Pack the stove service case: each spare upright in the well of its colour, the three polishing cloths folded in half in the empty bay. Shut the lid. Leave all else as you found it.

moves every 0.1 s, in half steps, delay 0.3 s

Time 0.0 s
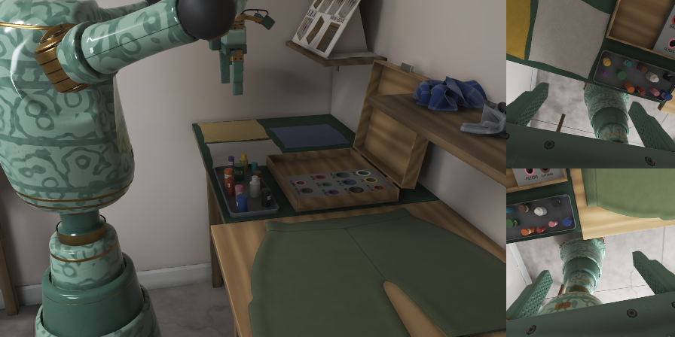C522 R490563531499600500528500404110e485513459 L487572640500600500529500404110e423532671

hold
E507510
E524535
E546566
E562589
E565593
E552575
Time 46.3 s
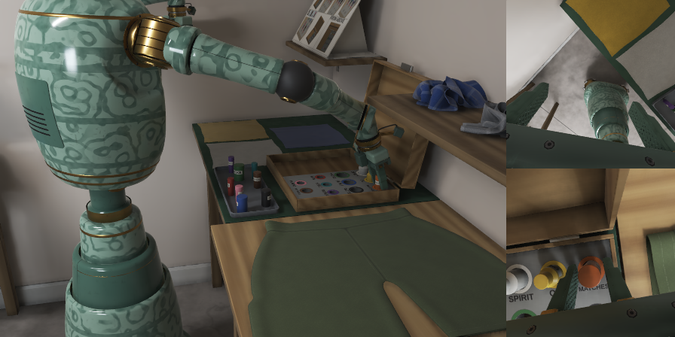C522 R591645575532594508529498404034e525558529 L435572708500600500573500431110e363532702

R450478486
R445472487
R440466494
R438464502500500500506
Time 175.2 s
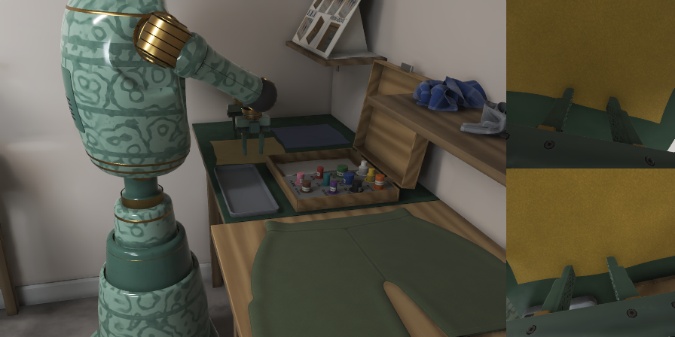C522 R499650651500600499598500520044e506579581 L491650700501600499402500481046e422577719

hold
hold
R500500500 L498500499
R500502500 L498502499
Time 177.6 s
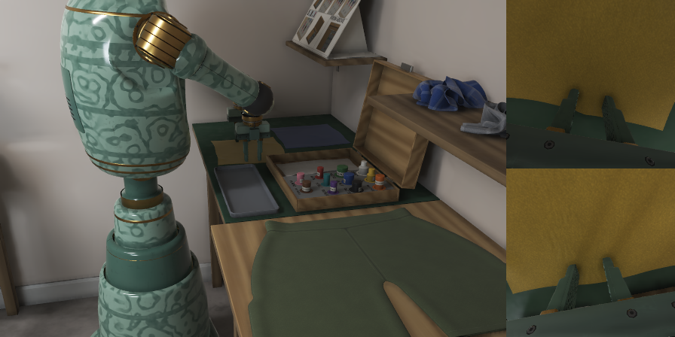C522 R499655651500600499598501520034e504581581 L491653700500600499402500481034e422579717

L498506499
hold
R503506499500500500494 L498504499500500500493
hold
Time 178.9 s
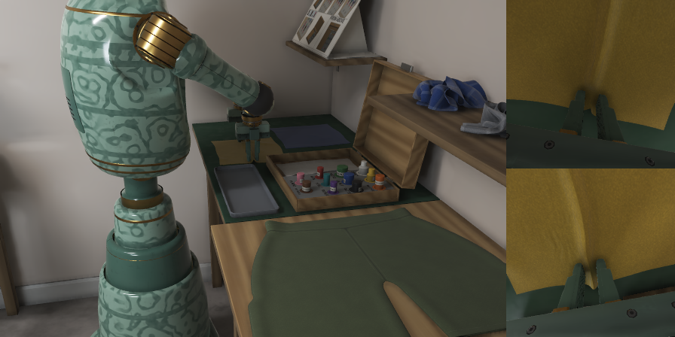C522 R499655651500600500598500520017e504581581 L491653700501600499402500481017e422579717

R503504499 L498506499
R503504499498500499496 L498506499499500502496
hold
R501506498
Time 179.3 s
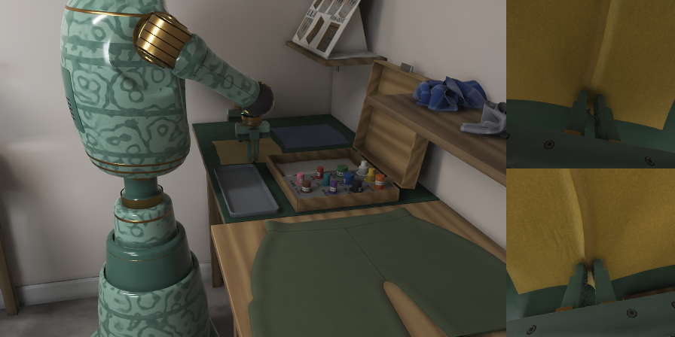C522 R499655651500600500598500520011e504581581 L491653700501600500402501481012e422579717

R501506498500500500500
R501504498500500500495 L500506500500500500495
hold
hold
hold
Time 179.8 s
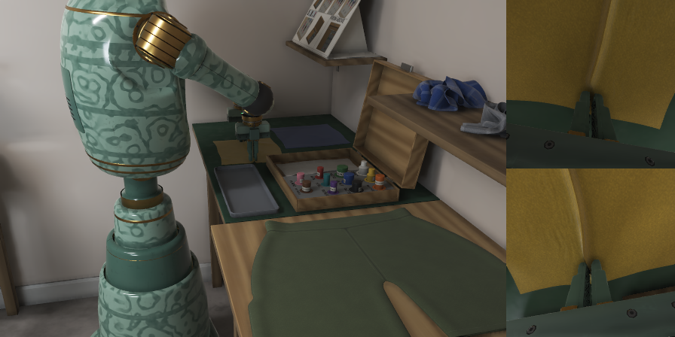C522 R499655651500600499598500520002e504581581 L491653700500600499402500481002e422579717

R500506500
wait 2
R500490500 L500490500
R500474500 L499474497
R502460501 L501462498500502500500
R498456499 L498456499
R498450499 L500450500
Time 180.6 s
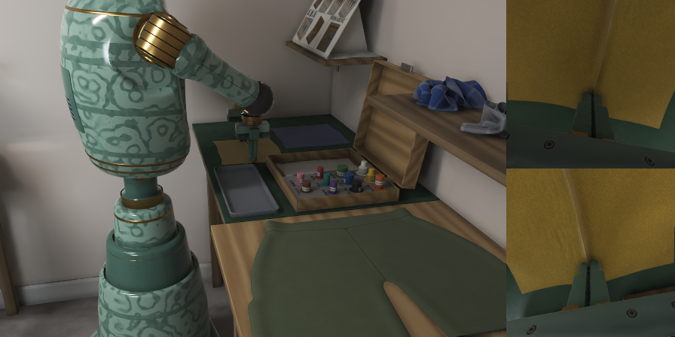C522 R499654651500600499598500520002e504581581 L491653700500600499402500481002e422579718

R500444500 L500444500
R500438500 L500438500
R498432499 L500432500
R499428497 L500428500
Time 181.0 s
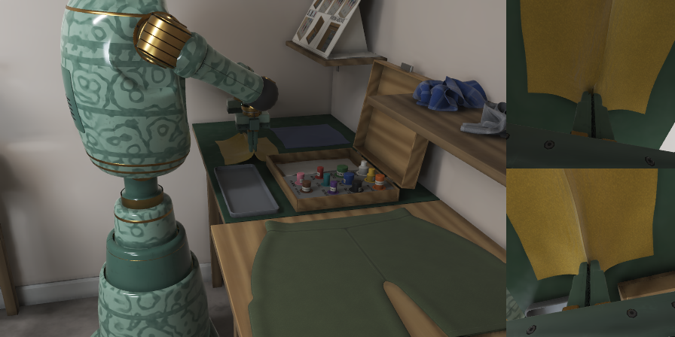C522 R499643651500600499598500520002e509576580 L491642700501600499402500482002e421573721

R501430498 L500430500
R505436498497498501500 L498434499500498500500
R510444498498494499500 L499444497500494500500
R522458498499486497500 L502460492497486501500
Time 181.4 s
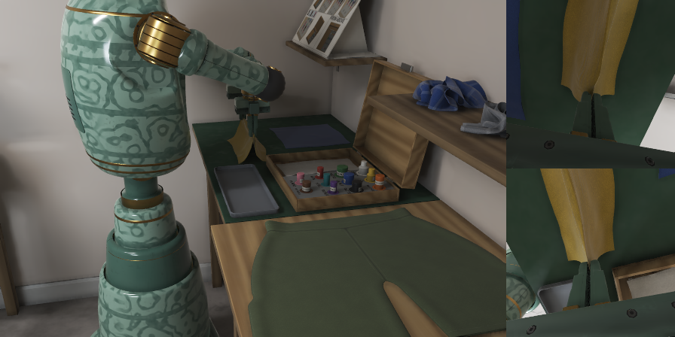C522 R499629651501600500598500519002e513568580 L491628700500600499402500482002e422566724

R534474495497480496500 L502474488497480501500
R546488495496474495500 L502486483496474500500
R549496497497472494500 L502496479496470500500
R551498497497470492500 L503498477496470500500
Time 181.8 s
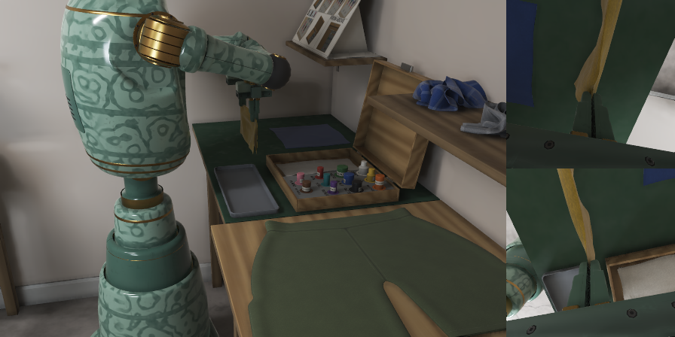C522 R502619651501600499597499524002e515563580 L491618699500600499403500477002e422563725

R551498497497470492500 L503498477496470500500
R550498499499470493500 L504498475496470500500
R549498501499470493500 L505498473496468500500
R548498503499470493500 L506498471496468498500
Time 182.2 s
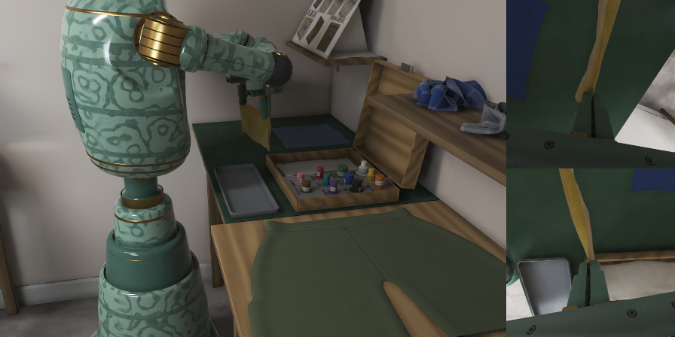C522 R512617651505600497590497543002e516561580 L491616695501600496409499458002e423562725

R546498504499470493500 L506498471496470498500
R545498505500470491500 L509498471495470497500
R545498505500470491500 L510498469495470497500
R545498505500470491500 L511498467496470498500
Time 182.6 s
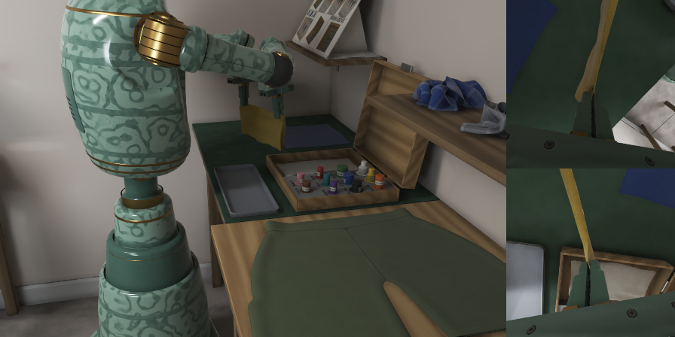C522 R524617651511599498576493564002e516561579 L493616689503600493423498436002e426562725

R545500505502470492500 L513498466496470498500
R545500505502470492500 L515500463496470498500
R544500503502472492500 L516500461496470498500
R544500503502472492500 L520500461497472496500
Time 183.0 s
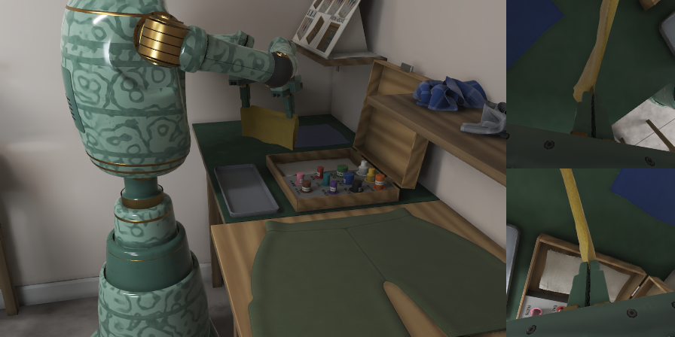C522 R532617652516599500562490578002e516561580 L495616683506599491437497422002e428562724

R544502503503472490500 L523500460496472495500
R541502504503472490500 L522502458496470495500
R540502505504472493500 L524502458497470496500
R538500504504472493500 L524500458497472496500
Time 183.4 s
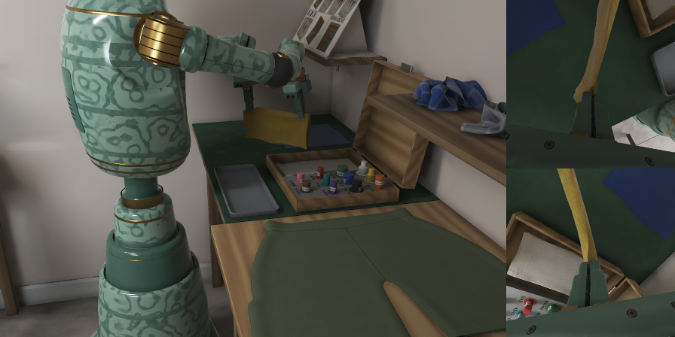C522 R542617653520598505544487589002e517562579 L498616675509599490455496411002e433564722

R538500504505474491500 L526500459497472496500
R538500504505474491500 L527502458498472495500e534514475
R534500504505472494500 L528502456498472495500e533516472
R533500506505472494500 L529502459497472496500
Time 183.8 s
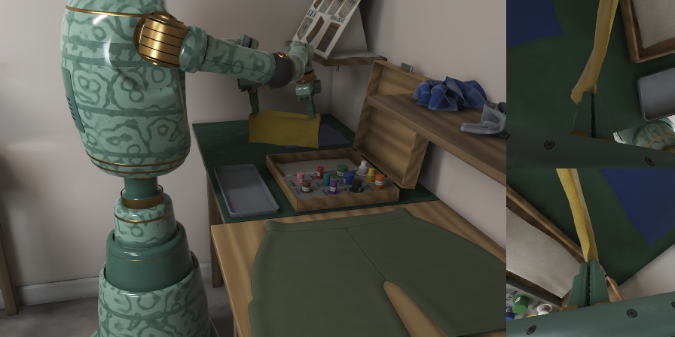C522 R550618654523597511524483596002e517562578 L503616667514599491475494403002e439565718

R529502504505474494500 L529500461499472497500
R527502505505476494500 L527500462499474497500
R525500504505480494500 L525500466500478496500
R520500504505482496500 L523500469498480495500
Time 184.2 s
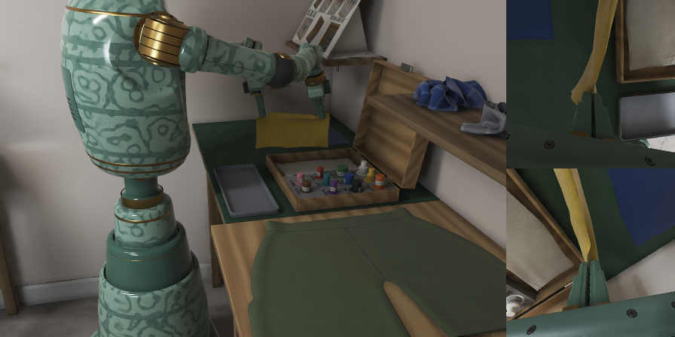C522 R558619655524595520504479598002e518561577 L510617658518598493495493400002e447568712

R518500505505482496500 L523500474497480496500
R516500504504484497500 L519500476499484497500
R512502502504486497500 L518502478501486498500
R507512499 L510514485
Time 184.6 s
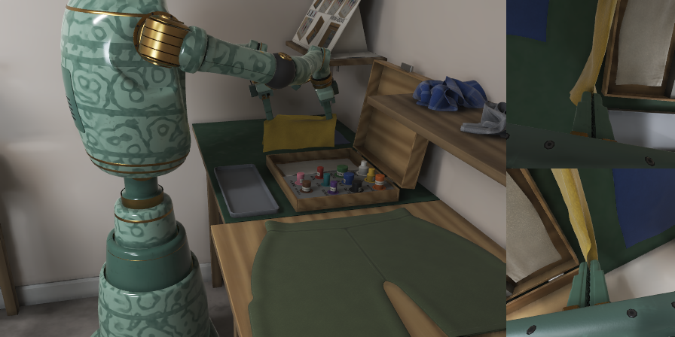C522 R564619656523594527488476596002e518562577 L515617650522597496512493401002e454568706

R505526496 L505526491
R504530488 L502532488500500500500
R506530480 L506530480
R510530473 L510528473501500503500
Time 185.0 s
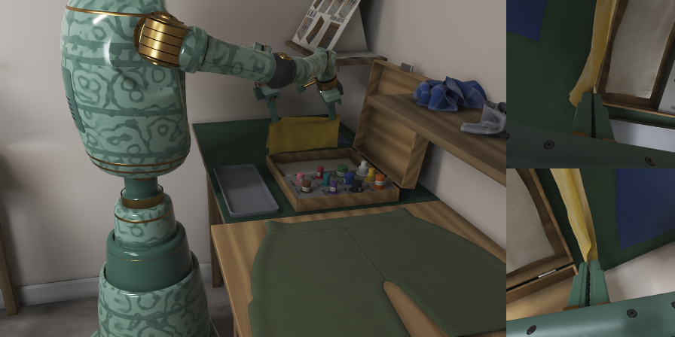C522 R566621656522593531479474594002e517562578 L519619646523597498522493403002e458569702

R511526470500498500500 L510526469503500504500
R512524468497498501500 L511524470
R514522469 L512522468502500501500
R514522469497500501500 L512522468501500503500
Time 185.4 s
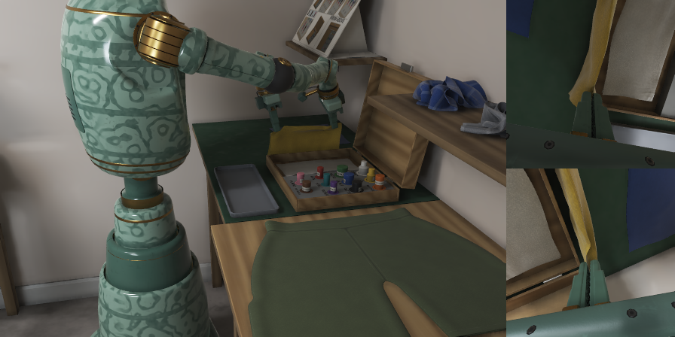C522 R568627653522593531479474594002e517565576 L521625642522597498522493403002e459572697

R515522467496500503500 L513522466
R513522466496498503500 L513522466
R512522468497498501500 L513522466499498502500
R512520468497500501500 L513520466
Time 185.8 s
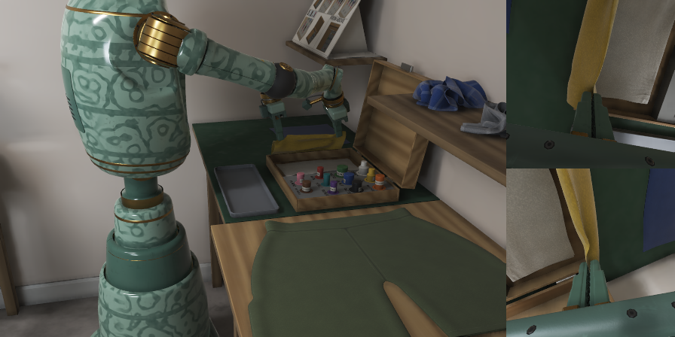C522 R571633645521593529478475594002e518568572 L524631635520598500521495402002e464575688

R513520466497500501500 L511520467502500501500
R511522465497500501500 L509522466
R510522464 L509522466502500501500
R510520464497498501500 L510520464501500503500
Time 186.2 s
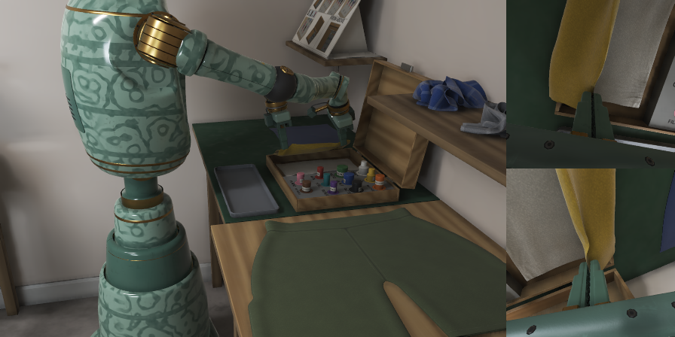C522 R574637639519594528478477595002e518569570 L527635629519598500522495403002e466577682

R511520465 L510520464
R511520467497500501500 L510520464502500501500
R509520466497500501500 L507520465502500501500
R507516465 L506516467501500503500
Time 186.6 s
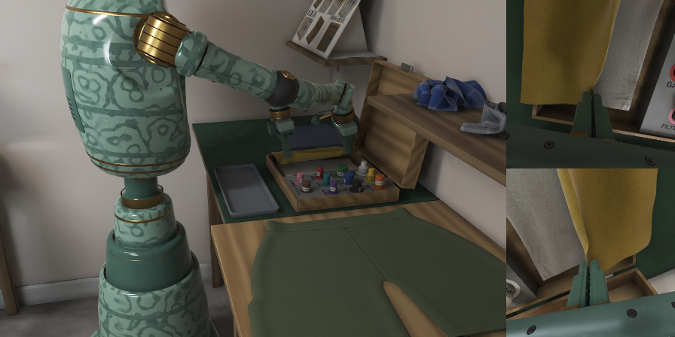C522 R576642632518595526478478595002e518571566 L529640621518598501522497402002e469578673

R506514467 L505514469
R507512474497500501500 L504512471
R505512478 L503510477502500501500
R502508483 L503508481
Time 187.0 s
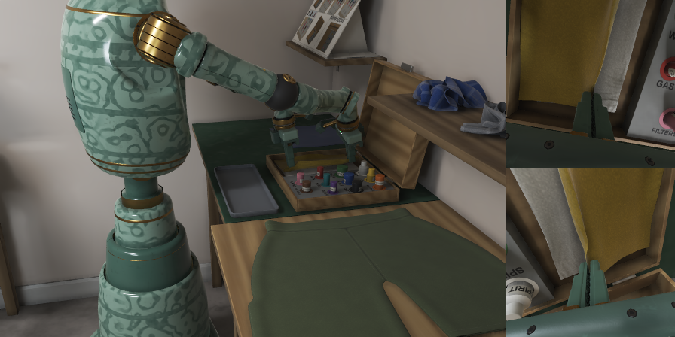C522 R578647624517595525478479595002e519573561 L531644613516599502521498402002e471579662

R501506485 L501506485
R502502492500498500500 L498504490
hold
R499498502 L500500500
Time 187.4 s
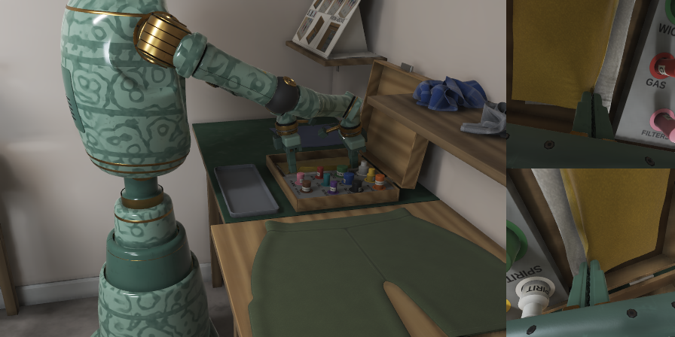C522 R579649620517596523478480596002e519574560 L532646609516599503521499402002e471579657

hold
hold
hold
R500500500500500500511 L497498501499498502511
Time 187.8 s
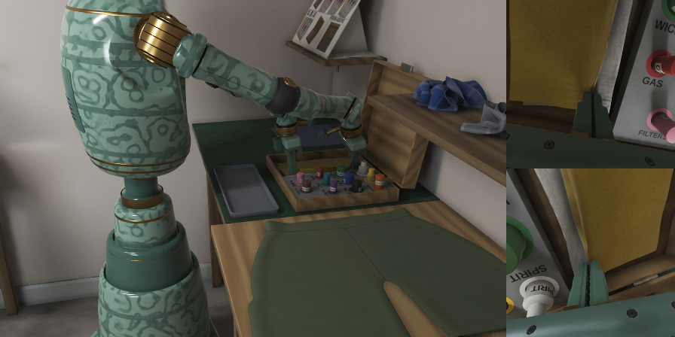C522 R579650619516596524477480595002e519574560 L532647608516599503521499402002e471579655

hold
L500500500500500500500
hold
hold
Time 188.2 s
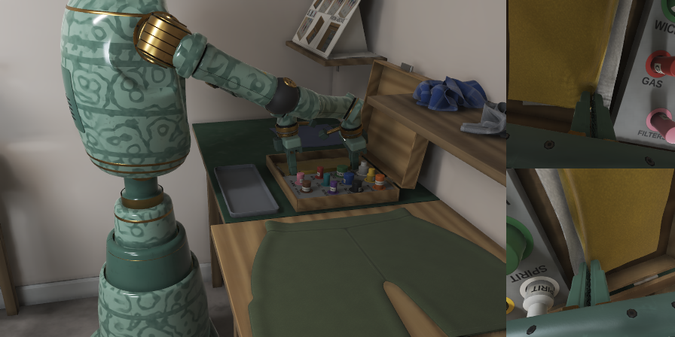C522 R579650619516596524478480595013e519574560 L532647608516599503522499402013e471579655

hold
R499492493 L500494491
R501486485 L501488485
R501480480e512492468 L503480481501500498500
R501476485500500500503 L504476484501500498503
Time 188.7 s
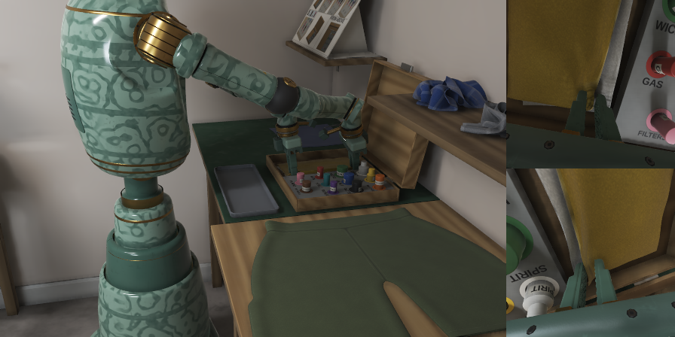C522 R579650619516596524477480595013e519574560 L532647608516599503522499402013e471579655

R500472491 L503472490
R499470497 L501470498
R499468502 L499468502
R498468504500500500504 L498468504500500500504
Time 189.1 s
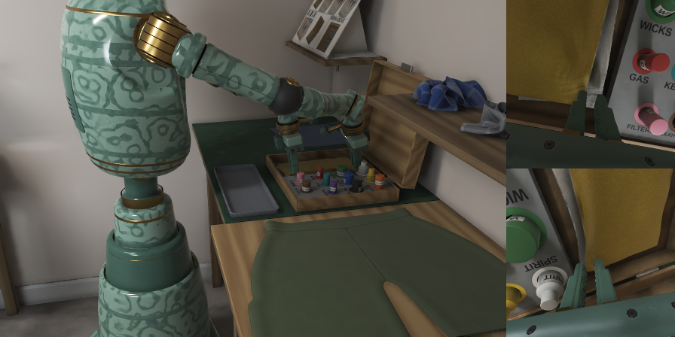C522 R580646615517596524478480595016e521573554 L533644604516599503522499402016e472577653

R496468503 L500468504
R495468502 L499470506500500500505
R486470501500504500500 L492478523
R475470500498510499506 L486488544500500500507
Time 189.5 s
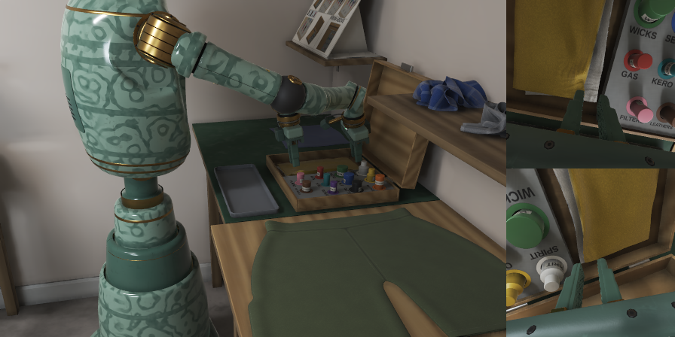C522 R580640615517596524478480595020e522571551 L533637604516599503522499402020e474575655

R466468500498514499500 L479492561
R459464501497514501504 L476492571501500498509
R456464497497516501500 L472490578
R455468495497520501500 L471490582502500501508
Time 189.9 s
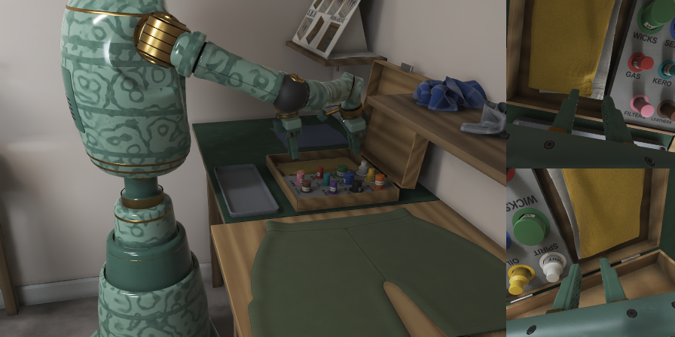C522 R577633615518596522481481596026e523569547 L532633609516599503522499402032e473575662

R456478493498522504500 L472490583502498501500
R457486491499524506503 L475492586503498499509
R460492490499526506500 L483498588
R463496489499526506500 L492504588500500500509
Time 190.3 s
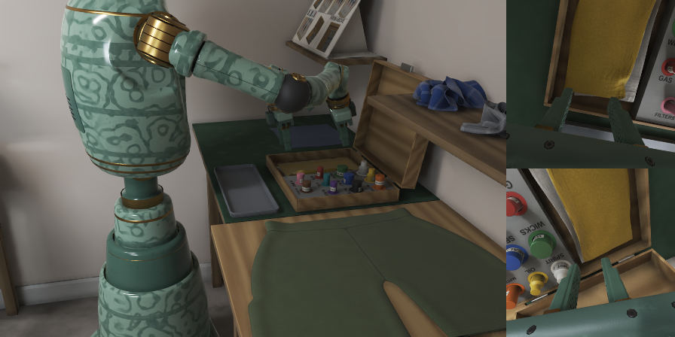C522 R568625615522596518495483598030e524567539 L525631627517599503522500402049e467576682

R464498488499524506500 L501506589
R464498488498524508504 L504508588500500500509
R462496487498526508500 L505510589
R461496488499526506500 L505510589502500501509
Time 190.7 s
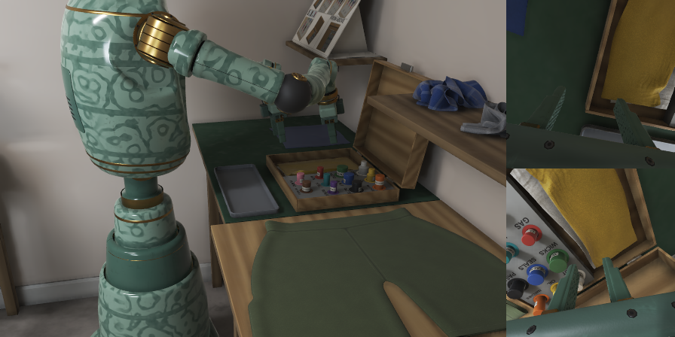C522 R560624613521597514514483598033e524567537 L522631646517598504523500403067e459575695

R463496489499526506500 L505510589
R464496488499526506503 L505510589500498500510
R464496488499526506500 L505508589
R464496488499524506500 L504508588500500500509
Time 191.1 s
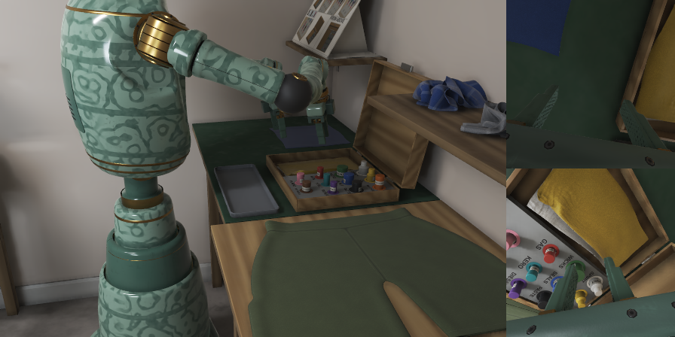C522 R553623611519598509531485594037e524566535 L524633662517598504522500403085e454575701

R464496488497524505500 L505508589
R464498490499522506503 L504510586500500500506
R468498492499522506500 L508514583
R471498491499520506500 L509520577
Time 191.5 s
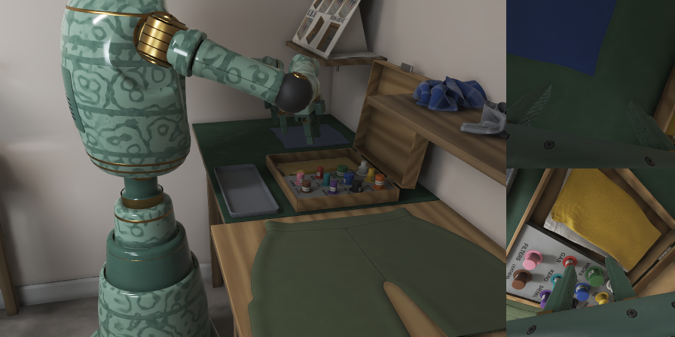C522 R544622608516599505550487585040e525565533 L525635684517599504523500403104e448573708

R473496490497518505500 L513526566
R475496491498516504500 L514534555
R479498493500514504500 L513536543
R480498492500512504503 L511536531
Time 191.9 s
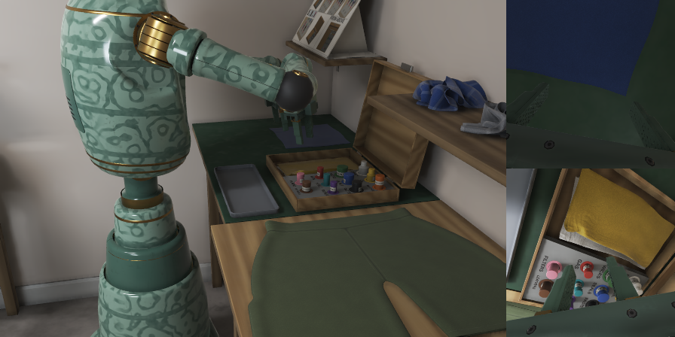C522 R538622606514599502562490578043e525564533 L527638699517599503523499403110e447573709

R483498493499512502500 L508532520
R484498496499510502500 L505532512
R486498497499508502500 L502528505
R490498497499506502500 L500522500
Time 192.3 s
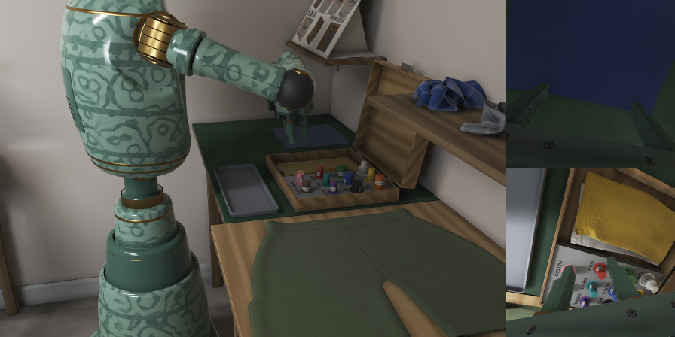C522 R534621605511599500571492570046e525563532 L530645710517598504523500403110e450575706

L500512500
hold
R498500499
hold
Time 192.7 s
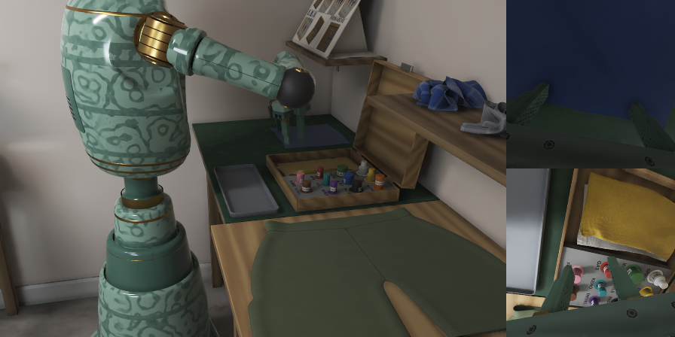C522 R531621604510599499575493566046e525563532 L531651711517598504523500403110e452576702

L498498499
hold
L498500499
L498502499
L500504500
L501504498
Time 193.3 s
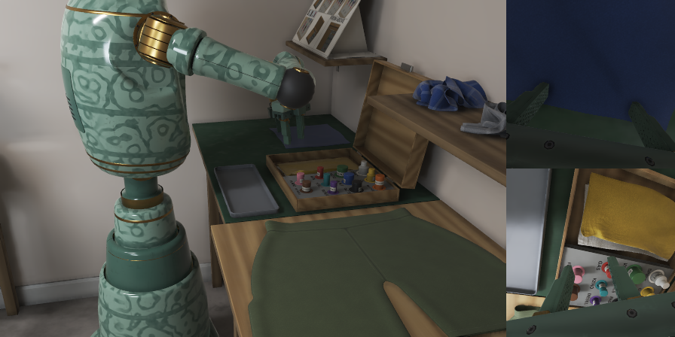C522 R531621604510599499575493566046e525563532 L531652711517598504523500403110e452577702

L501504498
hold
hold
hold
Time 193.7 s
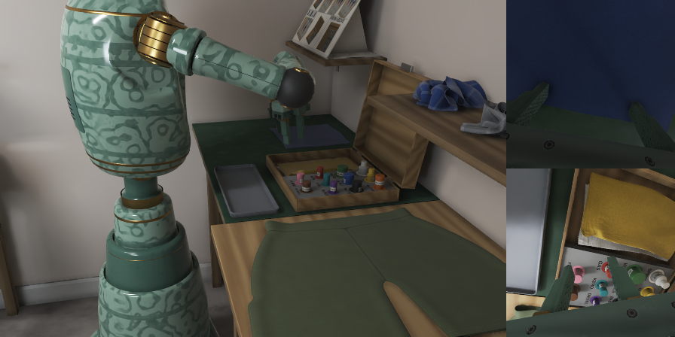C522 R531621604510599499575493566046e525563532 L531652711517598504523500403110e452577701

L500502500
hold
L496502495
L489502492
L478502486
L467502481
L460502477
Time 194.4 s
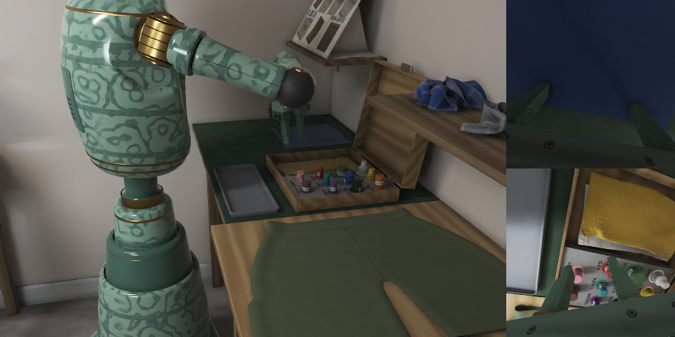C522 R531621604510599499575493566046e525563532 L531652711517598504523500403110e452577702

L458502476
L458502473
L456504472
L456504472
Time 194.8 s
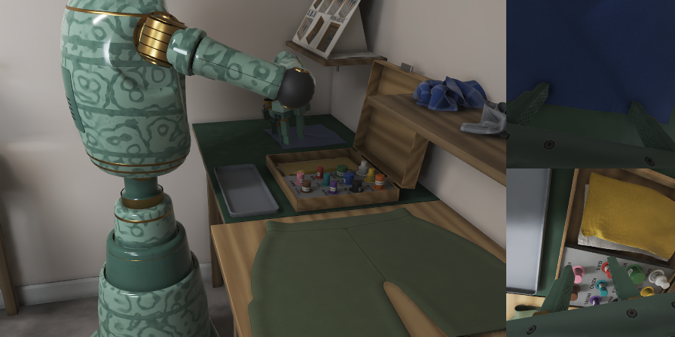C522 R531621604510599499575493566046e525563532 L524652707518598504523500403110e445578706

L456504472500500500500
L456504472
L454504471
L454504471
